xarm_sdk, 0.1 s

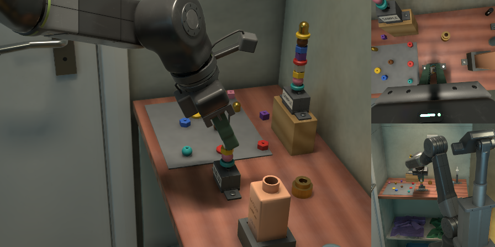R 648 39 950, 38 -15 -91, -37 -93 0, 14. Camera 121 -592 1468, 49 70 -51, 82 -57 0
arm.set_servo_cartesian([647.8, 39.4, 950.0, -179.9, -24.0, -21.6])
arm.set_gripper_position(105)

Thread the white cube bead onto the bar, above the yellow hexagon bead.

arm.set_servo_cartesian([647.9, 39.4, 949.9, -179.8, -24.0, -21.6])
arm.set_gripper_position(230)
